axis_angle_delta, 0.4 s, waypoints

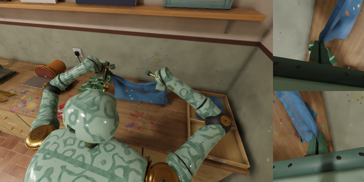R 613 -152 232, 67 10 -73, 74 -2 67, 4. L 608 190 236, 67 -7 -74, -74 -3 -67, 2. Base. Camera -14 -197 738, 69 23 -68, 30 -95 -1

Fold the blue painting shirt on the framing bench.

right position: -4.7 0.0 -4.3; rotation: -0.13 0.99 0.01 8.2; gripper: 0.0
left position: -4.7 -0.1 -4.3; rotation: 0.09 1.00 0.00 8.4; gripper: 0.0
base: 0.0 0.0 0.0
